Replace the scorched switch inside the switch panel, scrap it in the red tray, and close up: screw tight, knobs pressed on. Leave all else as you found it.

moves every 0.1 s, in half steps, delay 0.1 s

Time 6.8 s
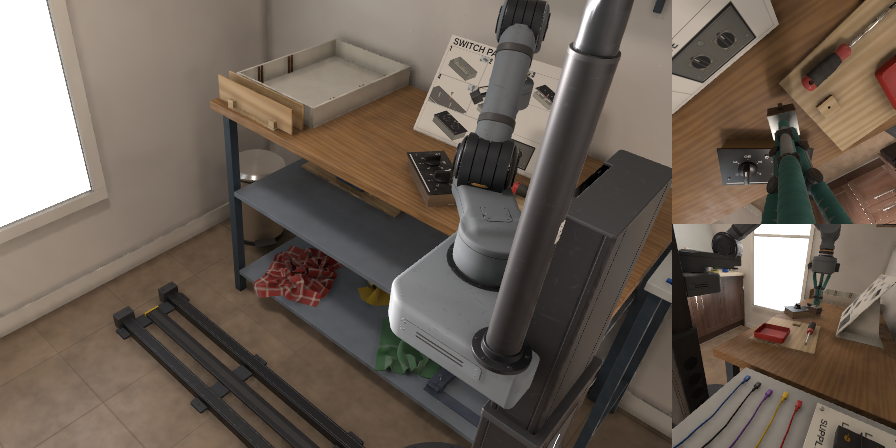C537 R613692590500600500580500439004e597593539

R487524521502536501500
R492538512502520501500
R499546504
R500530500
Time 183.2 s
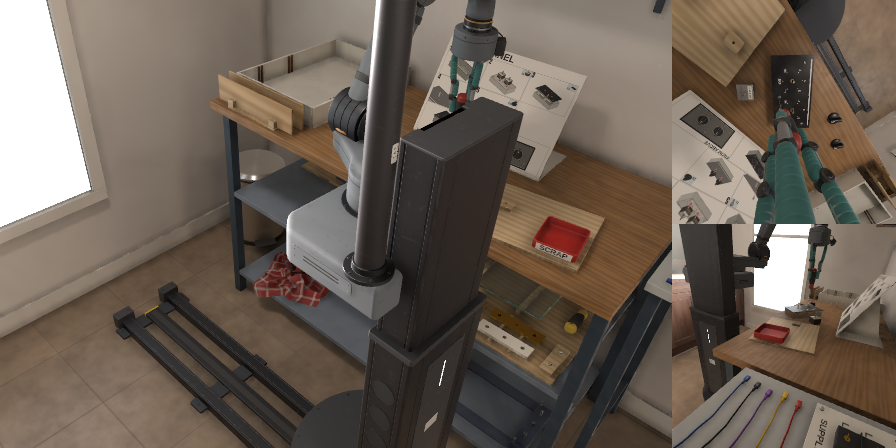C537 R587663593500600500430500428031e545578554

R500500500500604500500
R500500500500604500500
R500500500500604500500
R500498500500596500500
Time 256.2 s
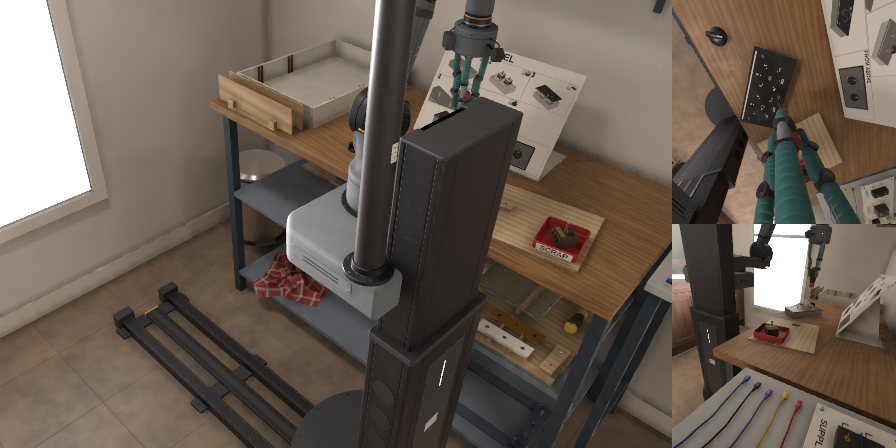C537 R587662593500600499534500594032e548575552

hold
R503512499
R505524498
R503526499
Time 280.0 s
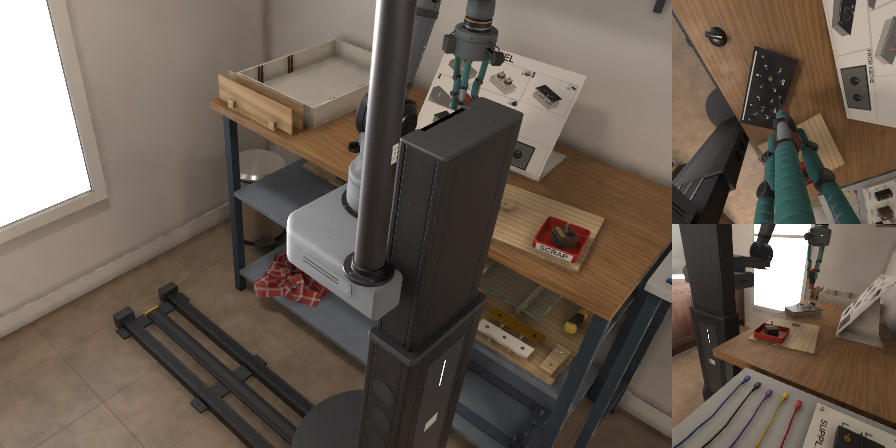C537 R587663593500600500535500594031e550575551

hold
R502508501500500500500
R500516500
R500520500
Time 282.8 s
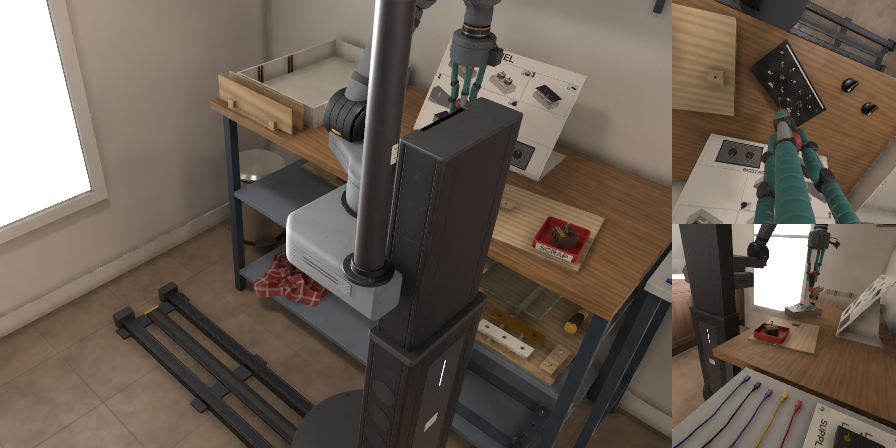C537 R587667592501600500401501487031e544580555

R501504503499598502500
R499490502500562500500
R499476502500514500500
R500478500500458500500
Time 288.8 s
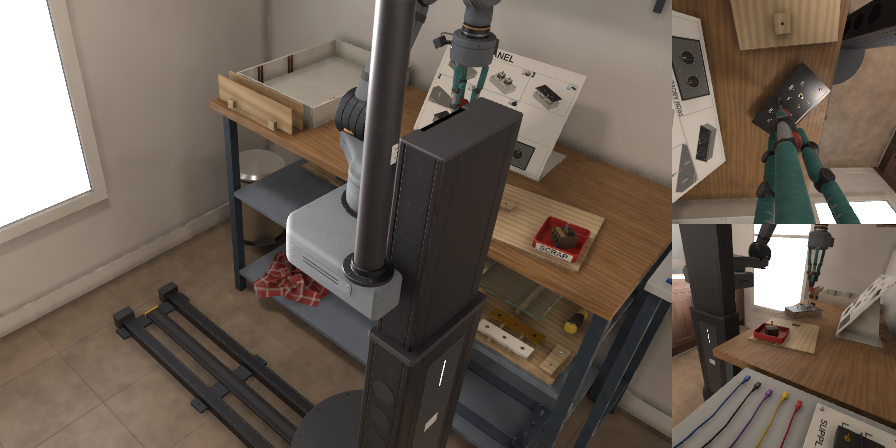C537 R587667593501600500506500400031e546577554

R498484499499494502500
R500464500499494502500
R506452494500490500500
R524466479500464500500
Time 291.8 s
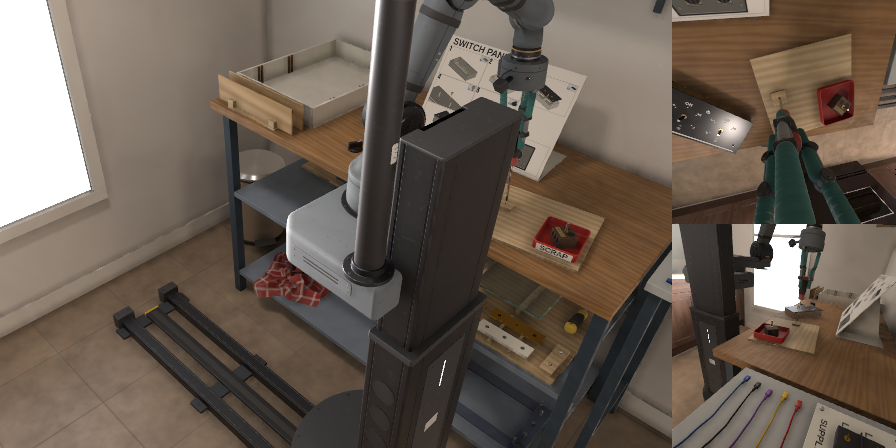C537 R616672568508599491599491492031e563577547

R500506500499500502500
R500510500
R500512500
R500510500
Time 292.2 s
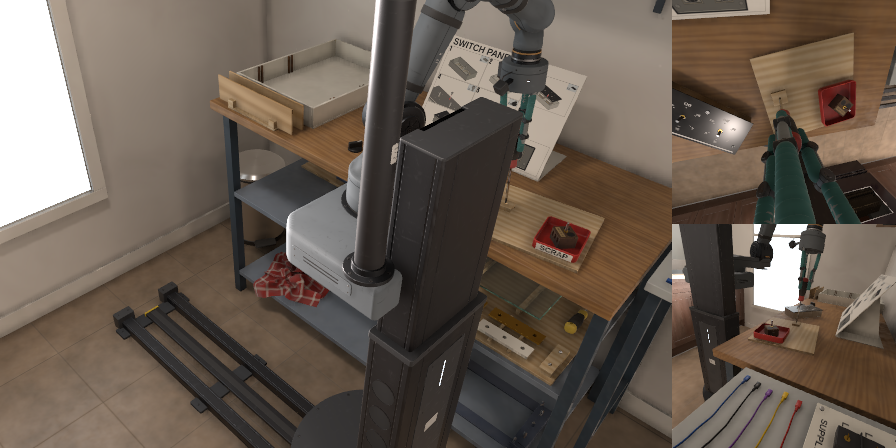C537 R616673568507599491599492492031e564577548

R500510500
R501508496
R505506491505500504500
R512504485509500510500
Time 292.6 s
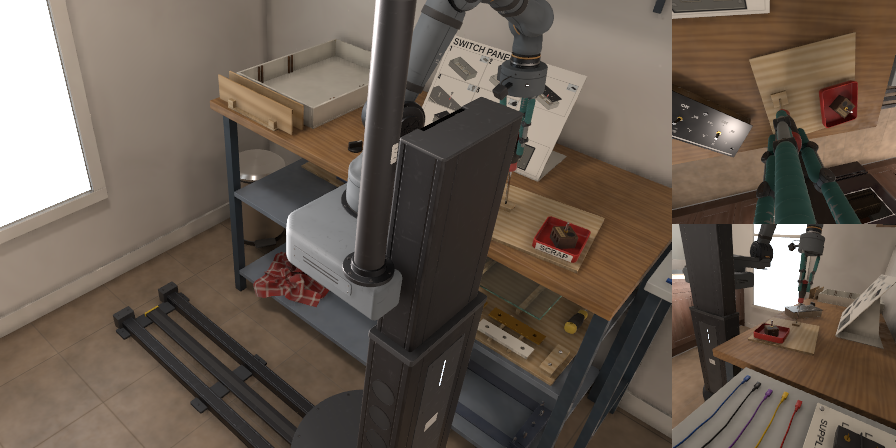C537 R617675568507599492599492492031e565577548

R514504484511500510500
R513504486509500510500
hold
R501502498
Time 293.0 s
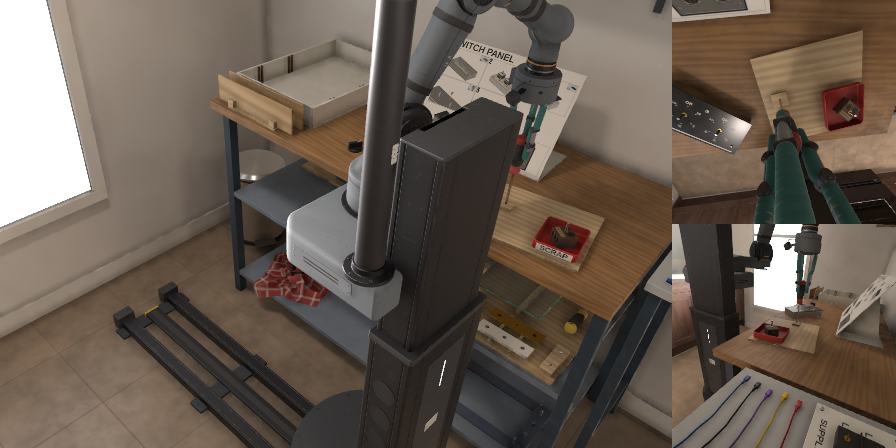C537 R620675564500600500600500492031e570578544

hold
hold
R501504498500500500521
hold
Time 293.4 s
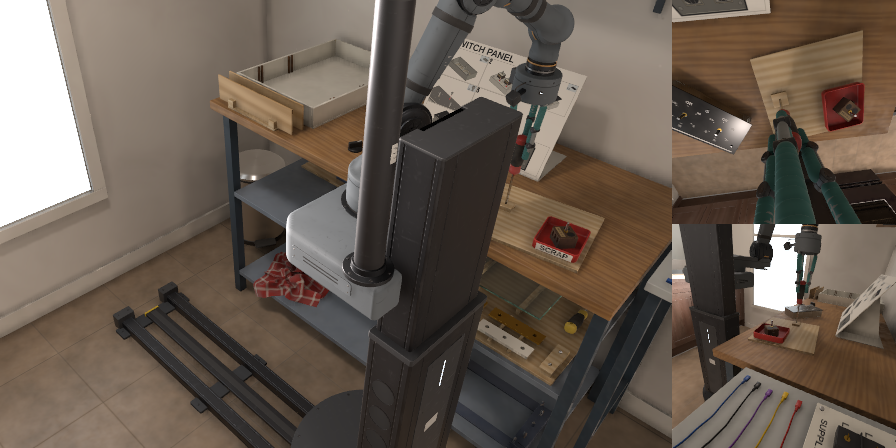C537 R619675565500600500600500492031e570578544

hold
hold
hold
R499500502
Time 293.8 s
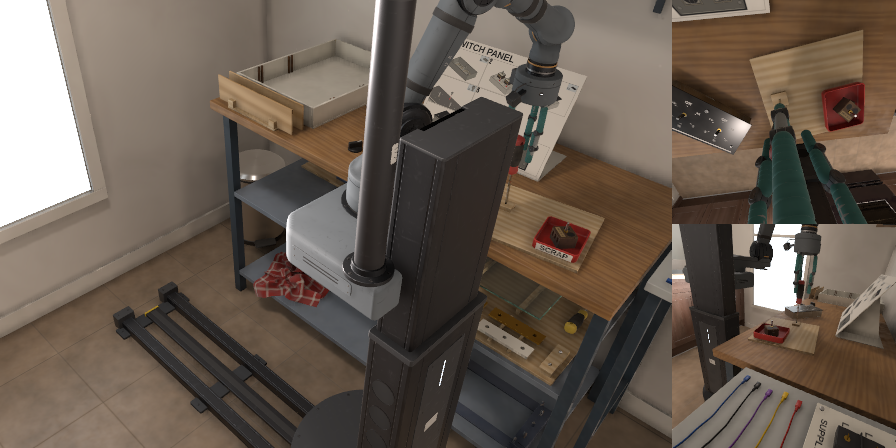C537 R619676564500600500600500492052e570578544

R500500500502500501518
R501500498511500506500
R504500493519500511500
R506500489525500513500
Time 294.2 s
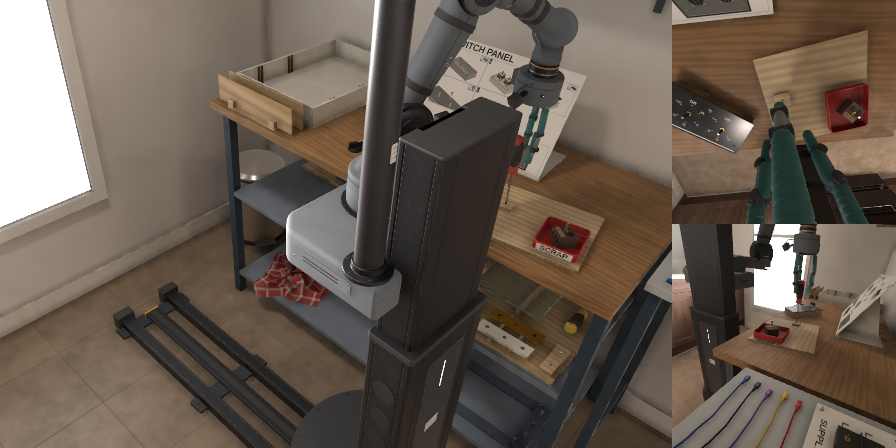C537 R619676564497600505600503492061e571578543

R506500489528500512500
R503498492528500512500
R503498492527500514500
R505498491527500514500
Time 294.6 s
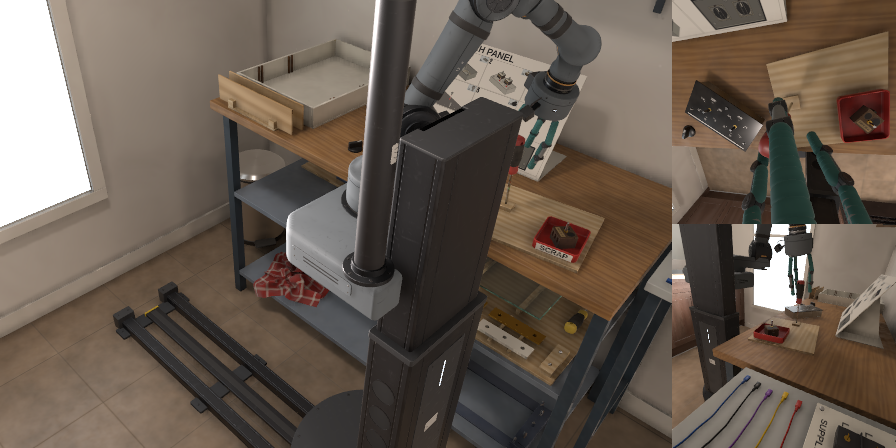C537 R620676562486595528599516495070e579578534

R505498491526500511500
R501500496514500507500
R500500500
hold
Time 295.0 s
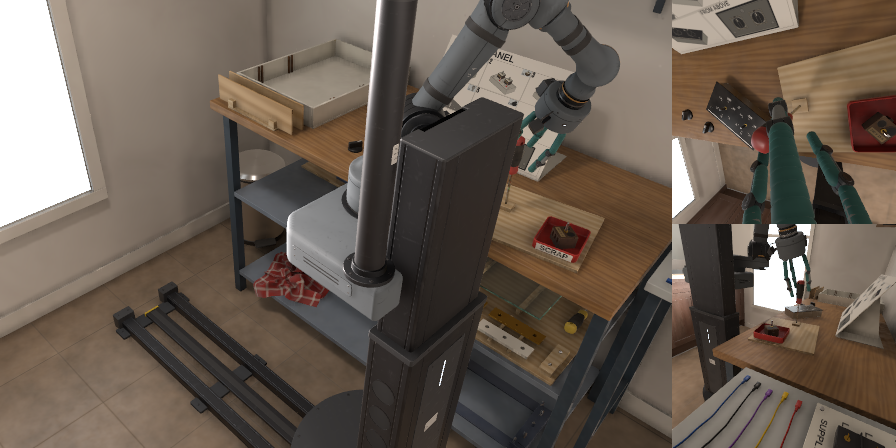C537 R621675561481590539597522497070e585579530

hold
R491500501502500494490
R484502505501500490460
R486502504499500491460
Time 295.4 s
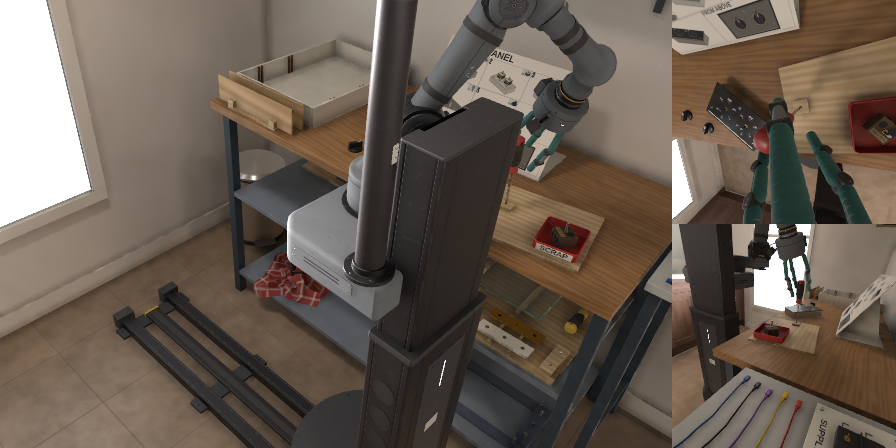C537 R619676562484590540598518497064e581578530

R495500502499500497460
R500500500500500500460
R501500498500500500460
R500500500500500500461
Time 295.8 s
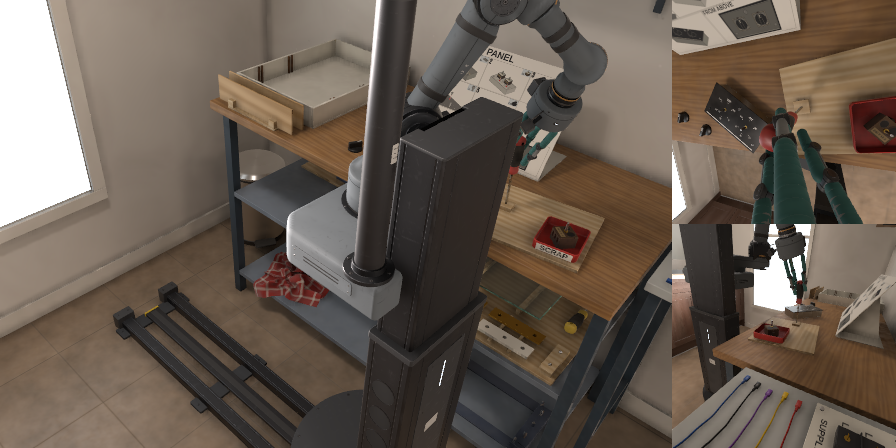C537 R619675562486591540599517497039e579577531

R500500500
hold
hold
hold
R498488499
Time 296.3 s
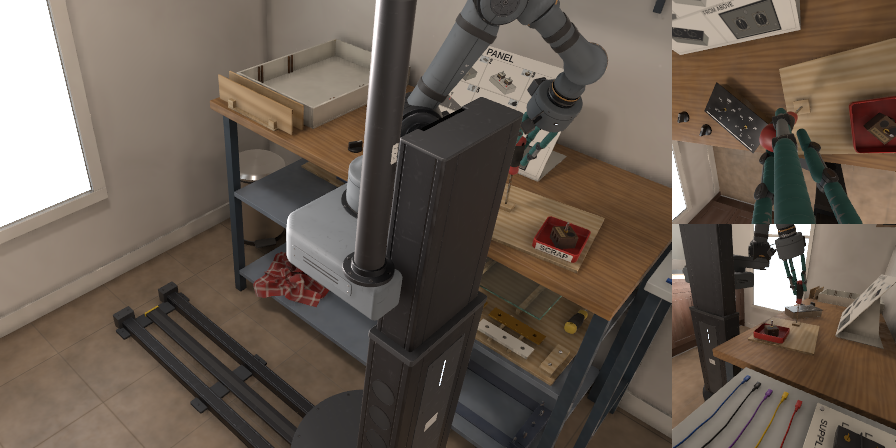C537 R619675562486591540599517497038e580577531

R499476502498500499500
R502468511490496492500
R507468522482494485500
R507482534470490477500
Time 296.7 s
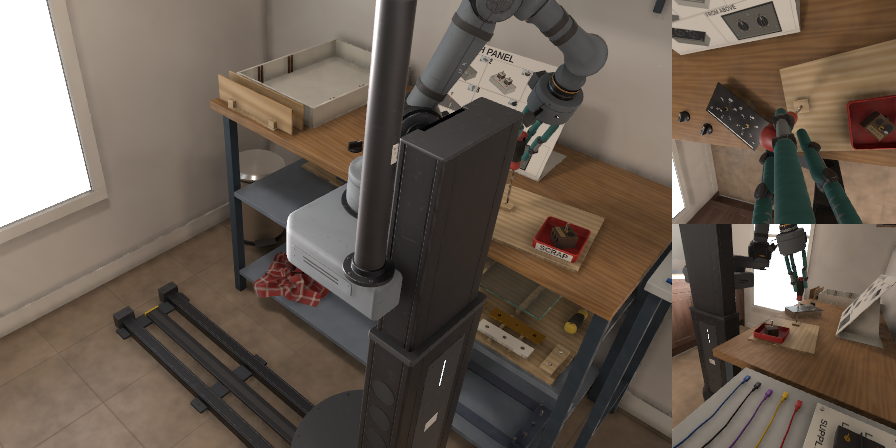C537 R619671563488592537599514498037e576576532

R510498544460486467500
R511516548454484461500
R512530546452484460500
R515540541452484460500
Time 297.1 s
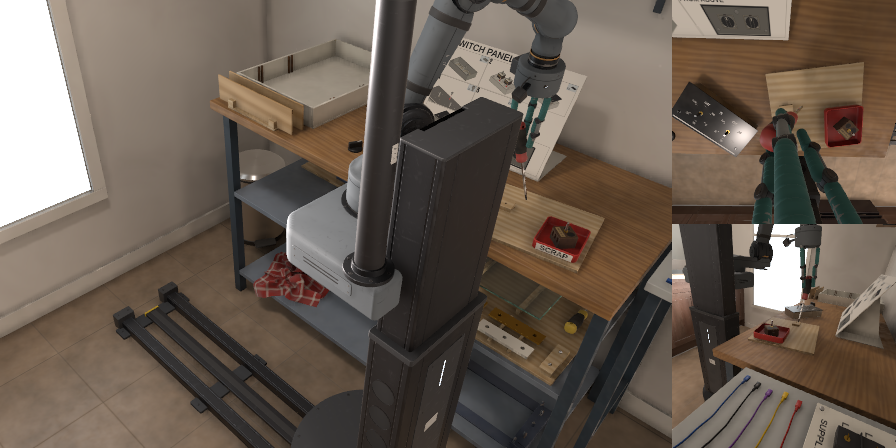C537 R621671571507599508600493506037e566576543

R518550534453484458500
R519560525453482458500
R521566520452482460500e485572599
R526574509450482460500
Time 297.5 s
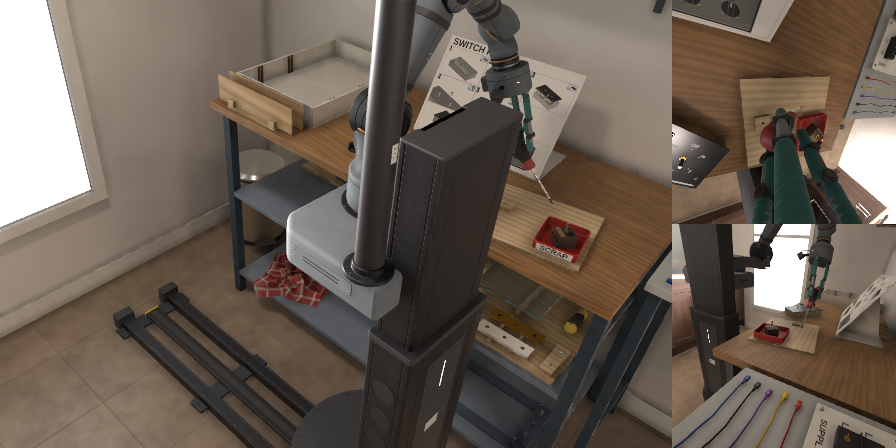C537 R625681578537590476592469525037e561584562

R532580498451482458500
R539584490451482458500
R539580484454482463500
R525552490472488478500
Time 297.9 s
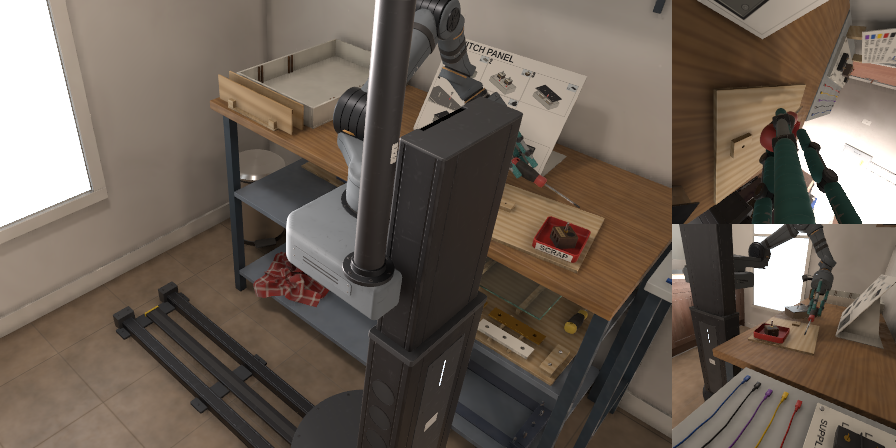C537 R633698579565560453575457550037e562608583

hold
R499502496500498500500
hold
hold
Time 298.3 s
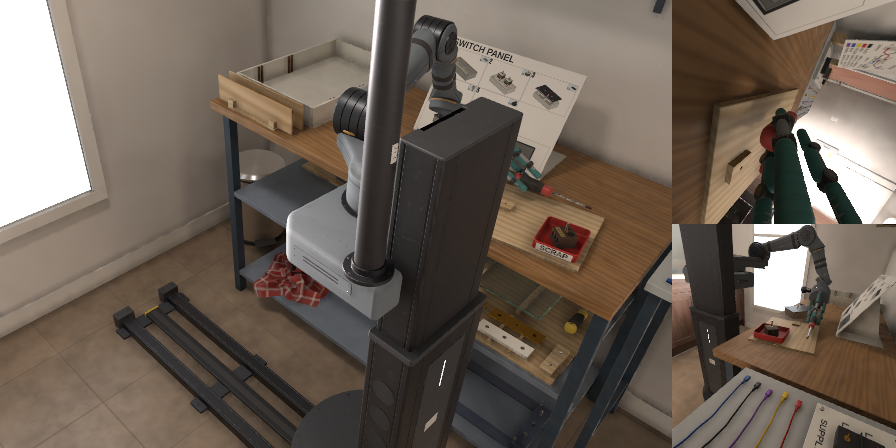C537 R636704578574547451567456559038e564620589

hold
hold
R499500497
hold
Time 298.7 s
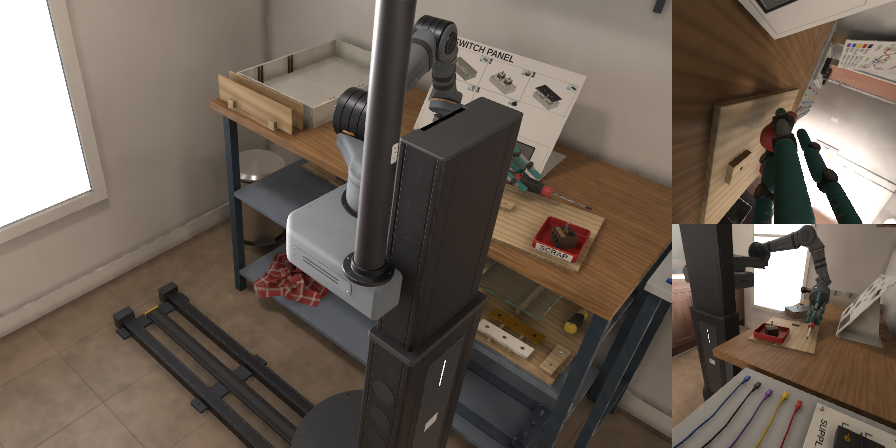C537 R636704578574547451567456559038e564620589

hold
R498510499
R499520497
R500522500
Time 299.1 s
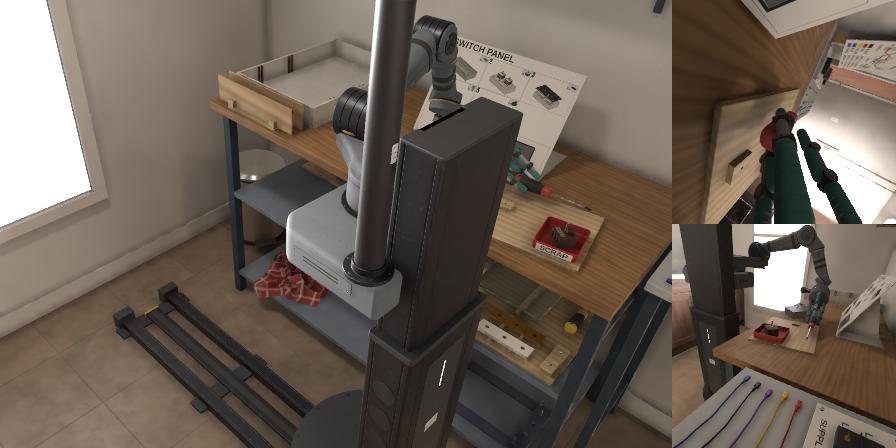C537 R636705577573547451568456559038e564620589

R500518500
R500516500
R500514500
hold
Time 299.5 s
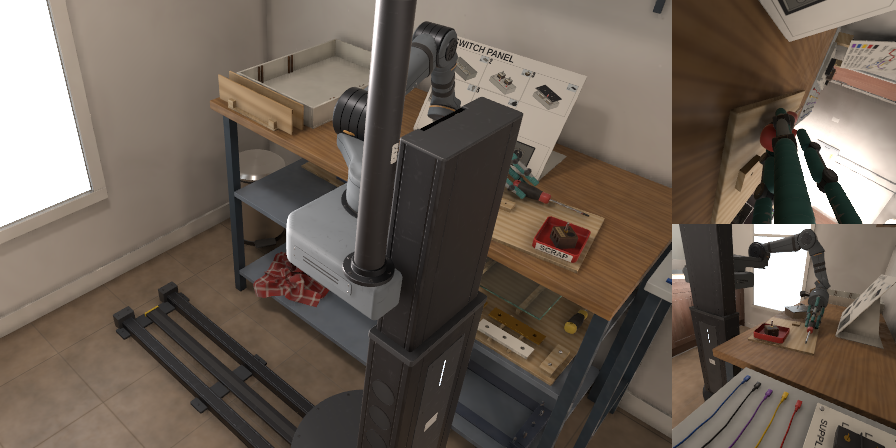C537 R636710577574547451568456559038e565625590

R500502500500500500514
hold
hold
hold
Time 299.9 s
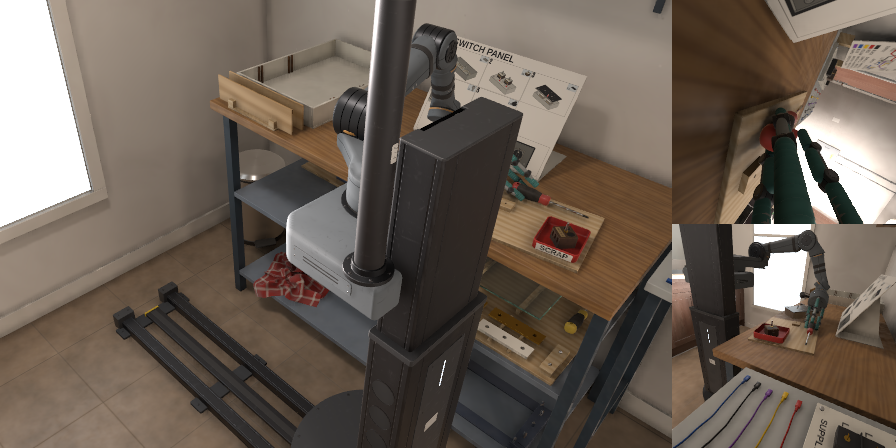C537 R636710577574547451567456559046e565625590

hold
hold
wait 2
R492470506
R483438513502502501500
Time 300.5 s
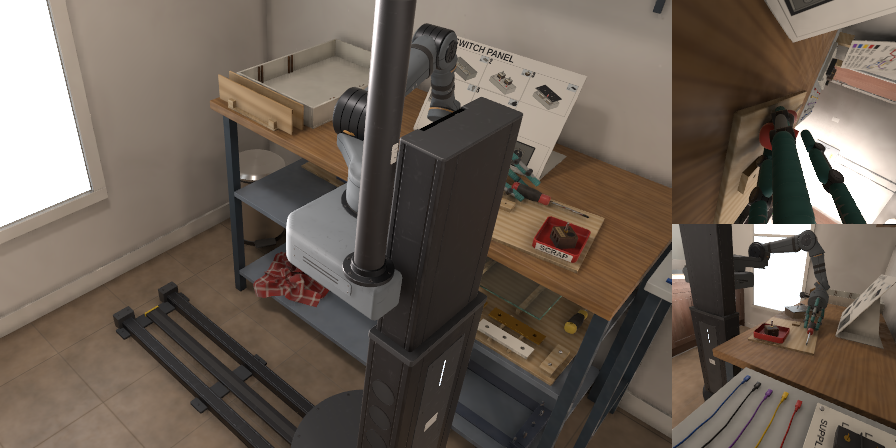C537 R635710577574547451568456559051e564623590

R471426516506508500500
R459430515513518500500
R438438519525534502500
R418450524537550504500
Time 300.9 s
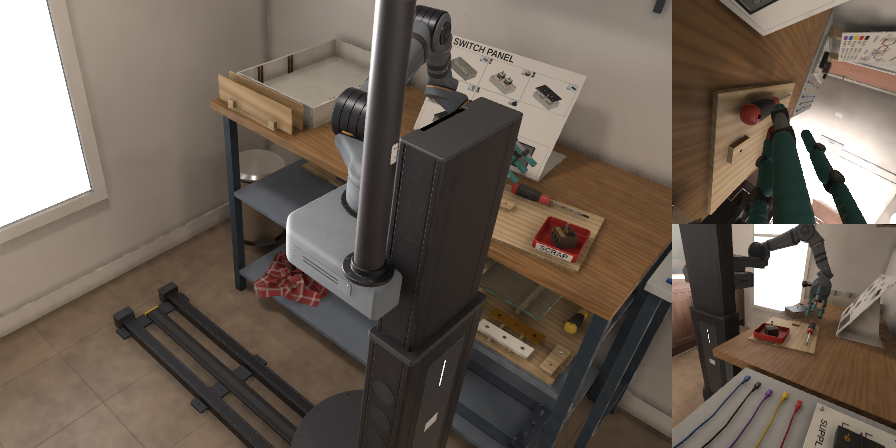C537 R629696580570550449571453552052e559613588

R398474531540556505500
R390494532540556505500
R387502533541554504500
R385504532543554504500
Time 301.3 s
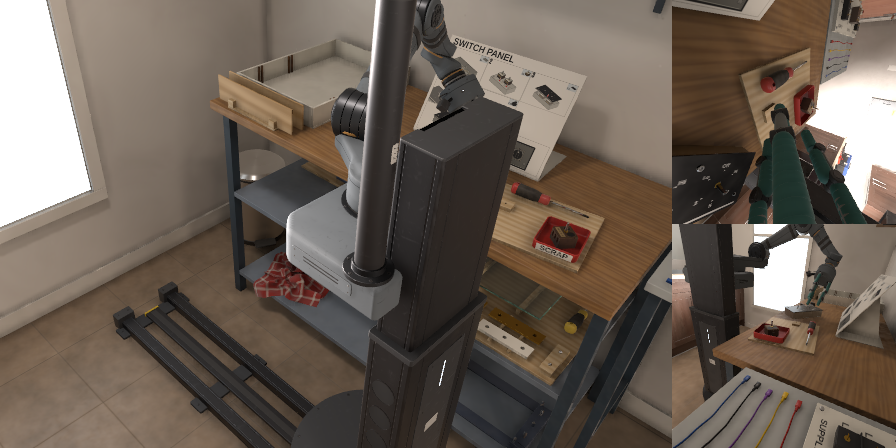C537 R608689586547568444585447507052e551604586

R385506532542554506500
R386506535542556506500
R386506535542556506500
R384506536542554506500
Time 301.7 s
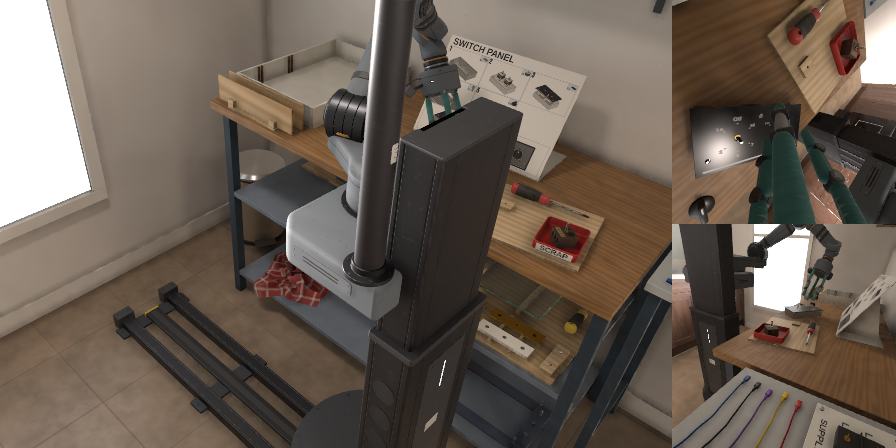C537 R583690593524586455578455457052e543597582

R386504537542554506500
R388502536540554505500
R390504536540554505500
R397508534538550507500
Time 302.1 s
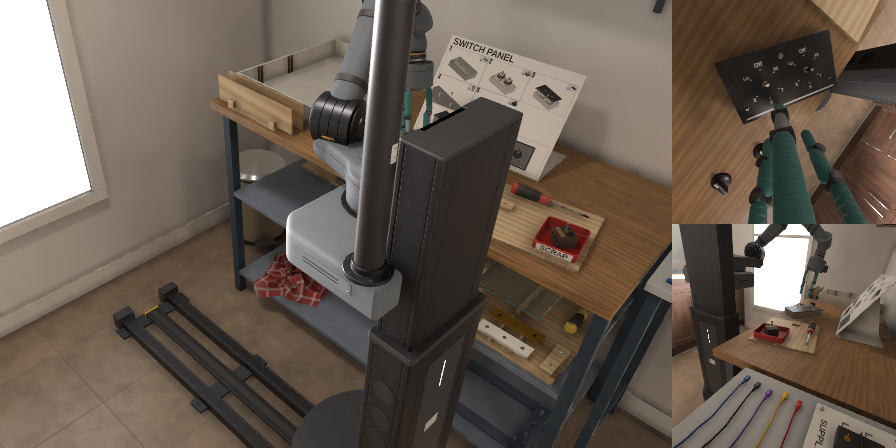C537 R558691601507597478554478419052e531590572

R421524526528536505500
R445544517518520502500
R466562512508510501500
R478566507e493534519
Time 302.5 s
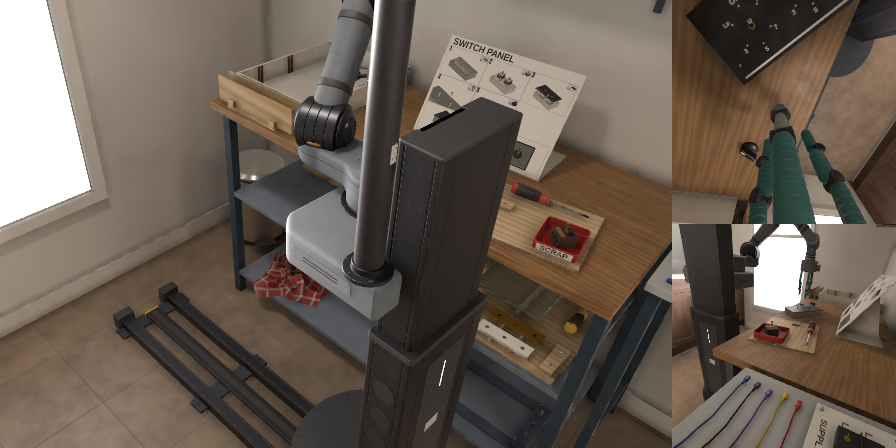C537 R540697607501600499529499404052e521588565

R490542503
R496512501
hold
hold
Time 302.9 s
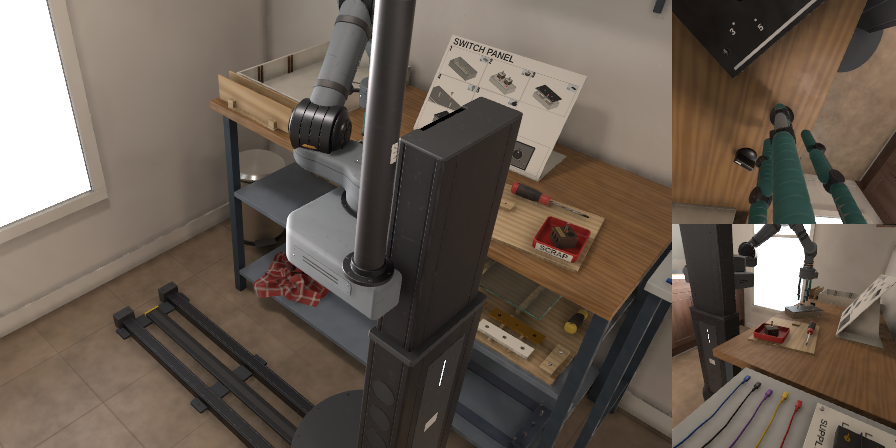C537 R537706608500600499528499404052e521593568

hold
hold
R502500501
hold
hold
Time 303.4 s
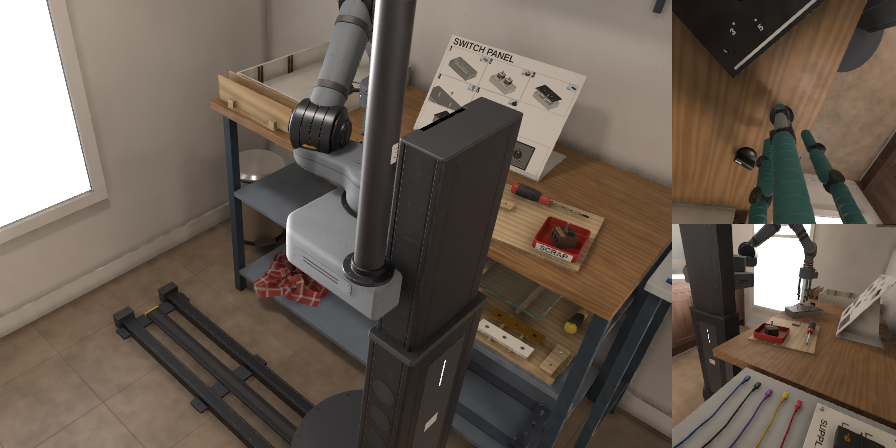C537 R537706608500600500528499404052e521593568

hold
R501518498
R502534494
R502540494
R501536498
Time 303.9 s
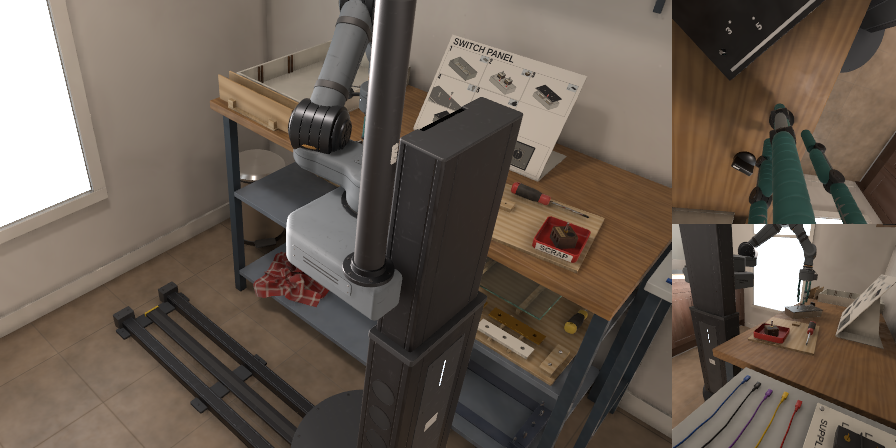C537 R537709607500600499528499404052e521595569

R500522500
R500506500502500501500
hold
R500500500500500500460
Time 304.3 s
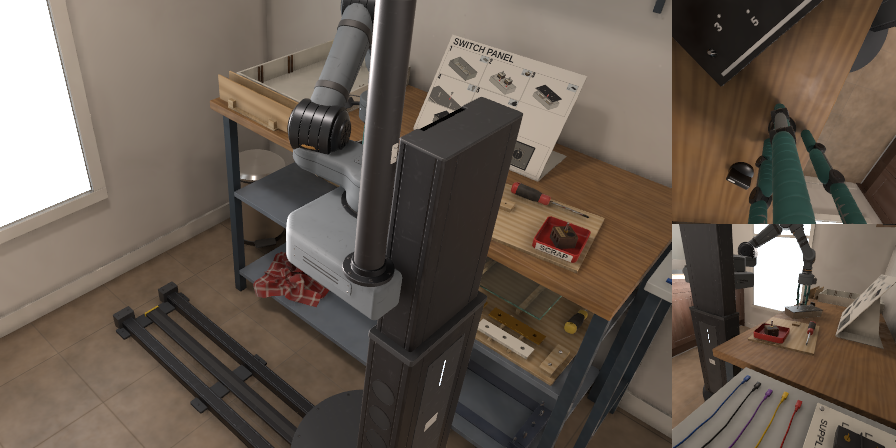C537 R537715607500600500528500404052e522598571

R500500500500500500460
R500500500500500500460
R500500500500500500460
R500500500500500500460
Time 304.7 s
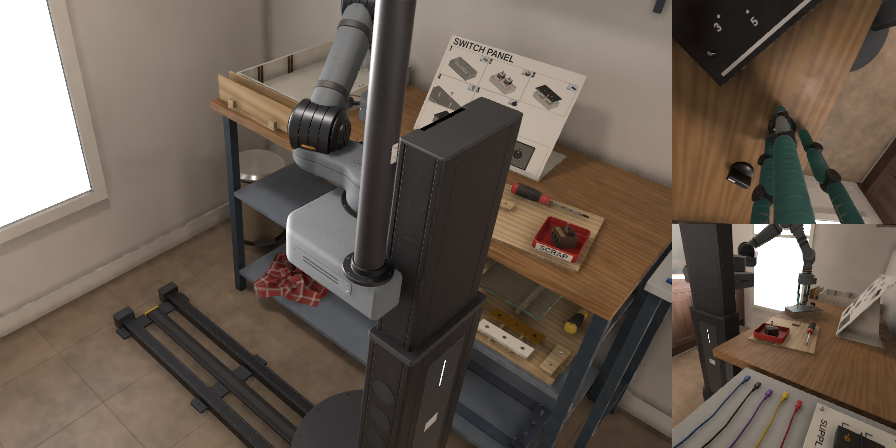C537 R537715607500600500528500404036e522598571

hold
hold
hold
hold
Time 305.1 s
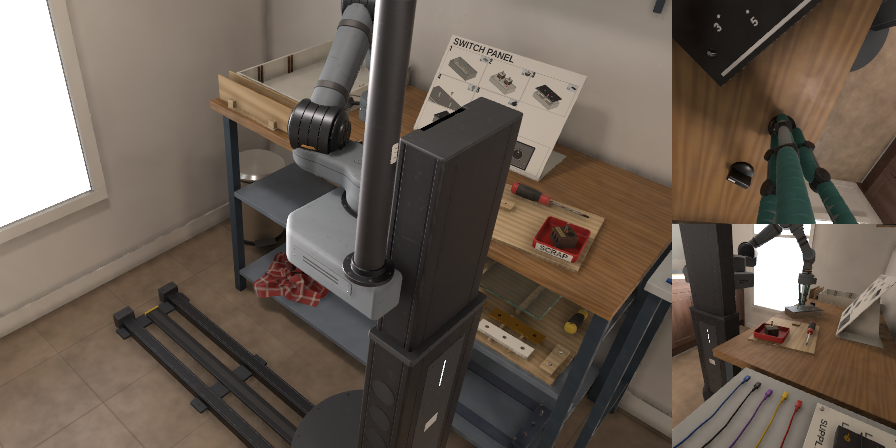C537 R537715607500600500528500404021e522598571

hold
hold
hold
R503468499
R508436496
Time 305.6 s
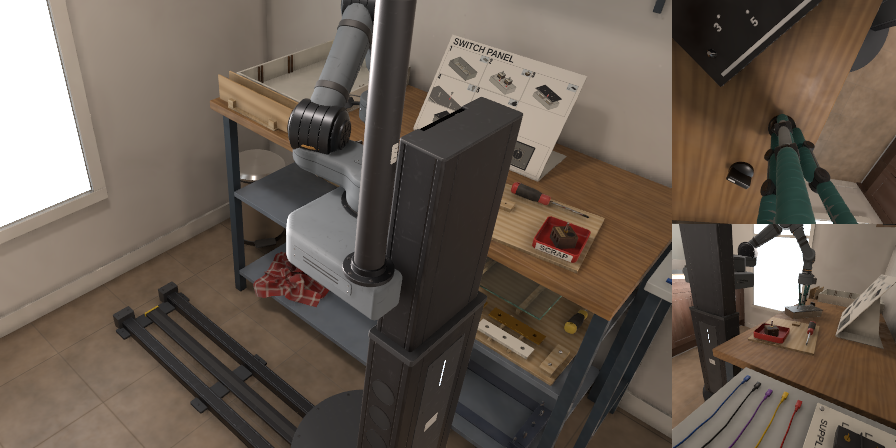C537 R537714607500600500528500404020e522596569

R517418489
R527416482
R546438469498502499500
R565468459497506501500
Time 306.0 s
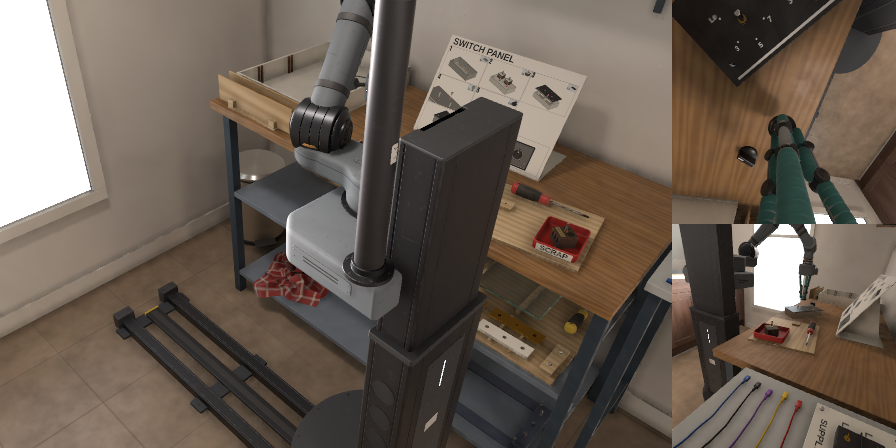C537 R541698605500600501528501404020e522588563

R578488453497506501500
R583496448498506499500
R583500444498506499500
R583500444500506500500
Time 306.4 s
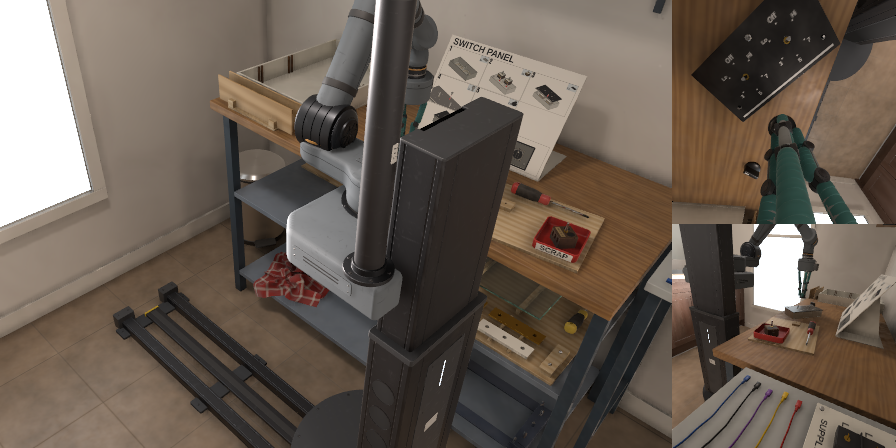C537 R557694595500600500524500403020e530585557

R584500446501506498500
R581502450499506497500
R563510458498506499500
R541518472
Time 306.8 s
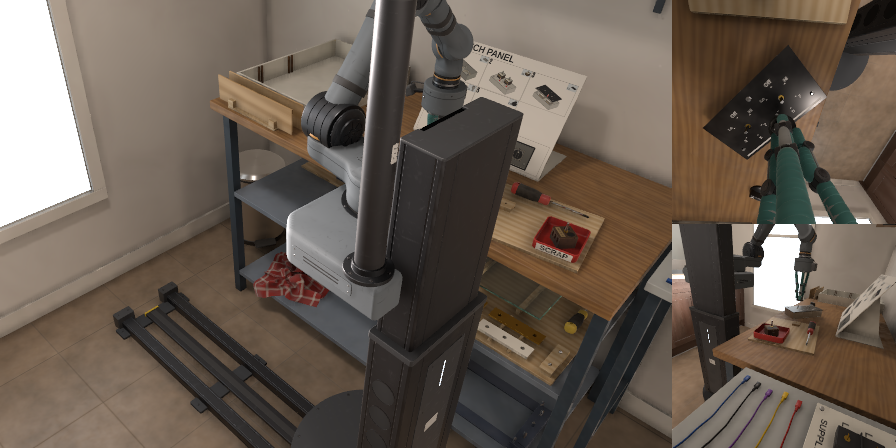C537 R577694582500600500519500402020e542585553

R522514486
hold
hold
hold
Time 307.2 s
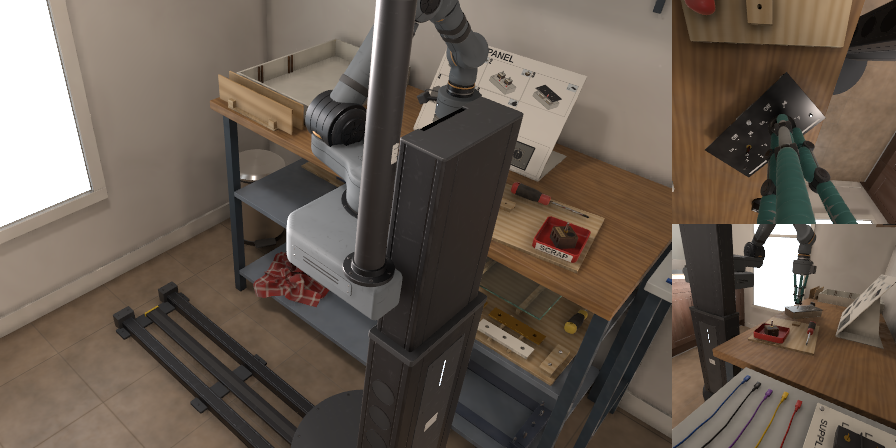C537 R581697579500600500518500402020e545585553

hold
R497504501500502500500
R497508503
R497516503
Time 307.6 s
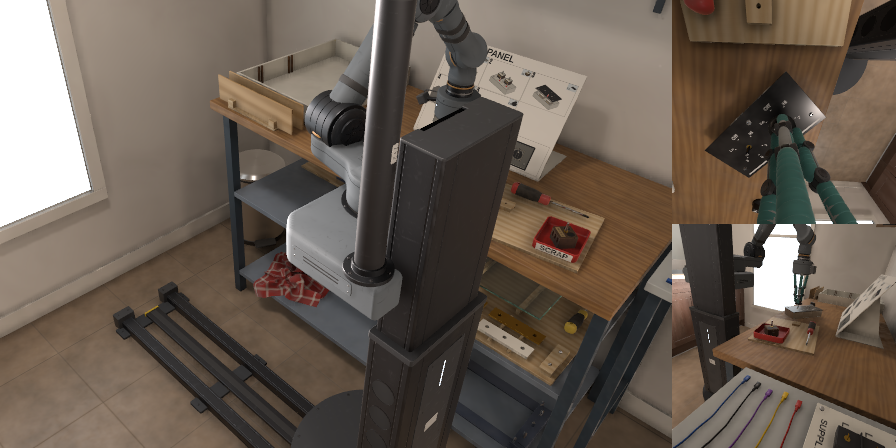C537 R580697580500600500517500401020e545586553

R499522502
R500516500
hold
hold
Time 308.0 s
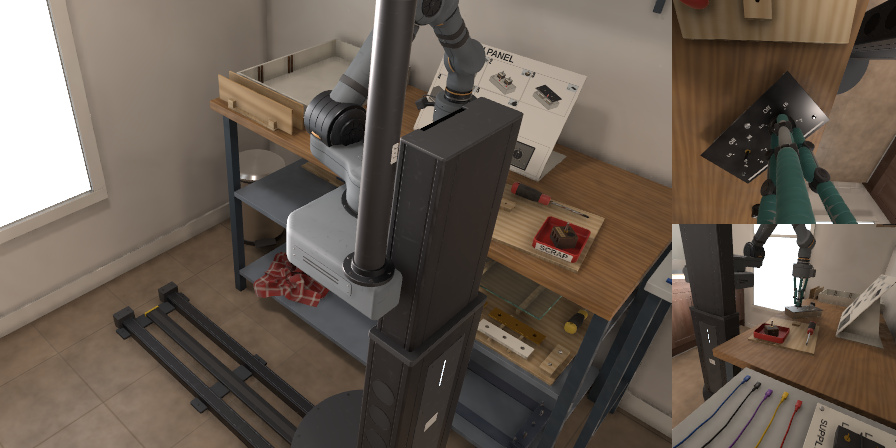C537 R580701580500600500517500401020e546587554

hold
hold
R500508500
R500518500
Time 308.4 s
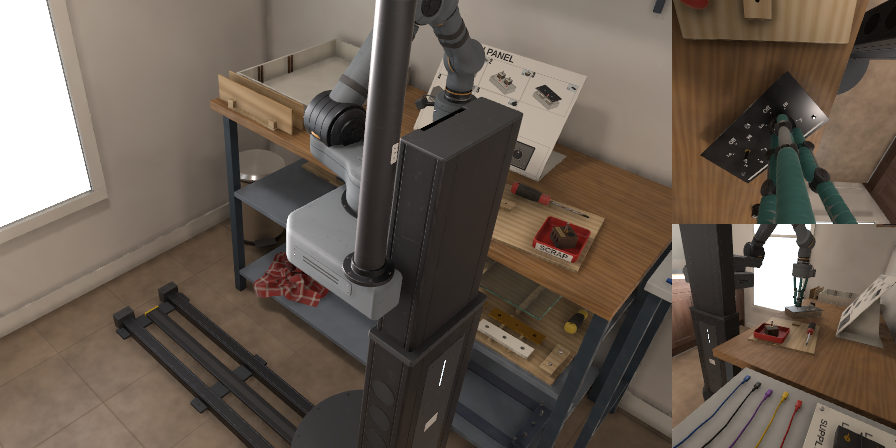C537 R580701580500600500517500401020e546587554

R500522500
R500520500
R498514499
hold
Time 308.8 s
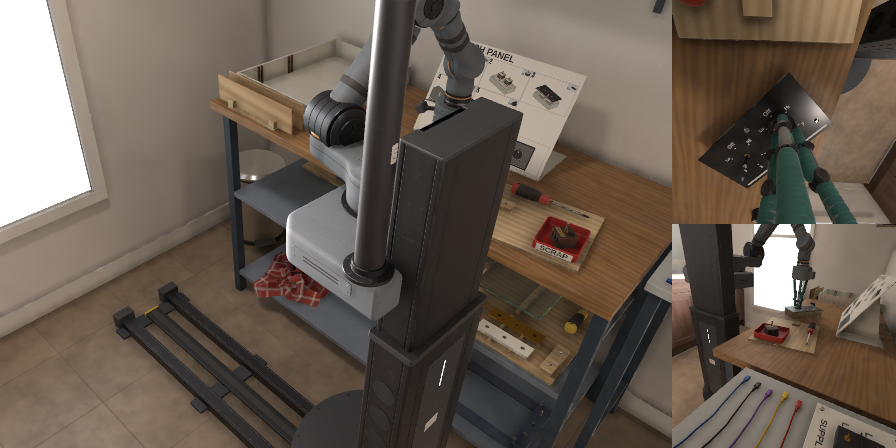C537 R581703580500600500517500401020e547589555

hold
R498506499
R498498499
hold
hold
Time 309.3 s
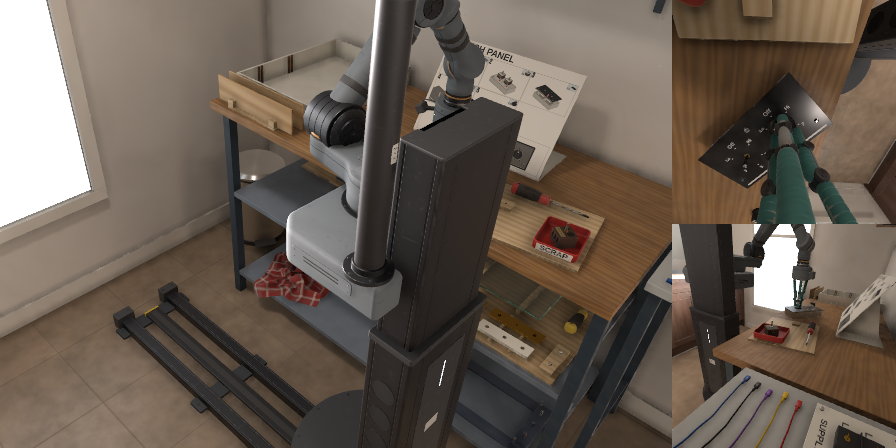C537 R581703580500600500517500401020e547589555

R498496499498500499514
hold
R498498499500500500500
R500500500
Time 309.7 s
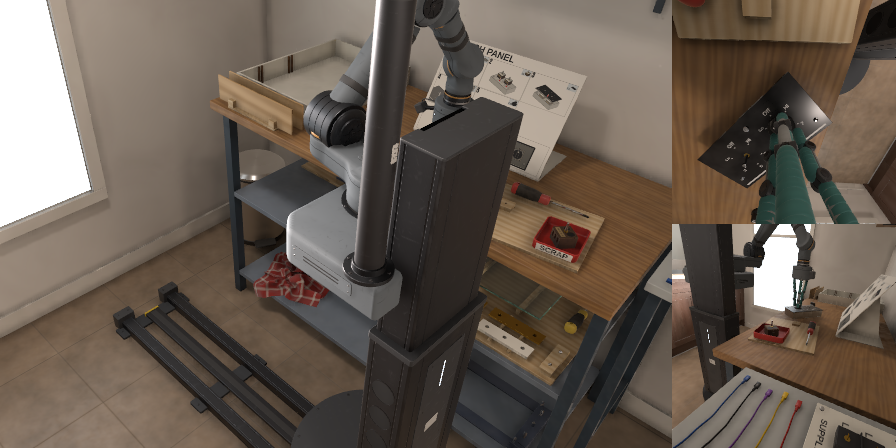C537 R580703580500600500517500401028e547588555

R502494501500500500518
R499466504
R490442509500498500500
R467452533500494500500
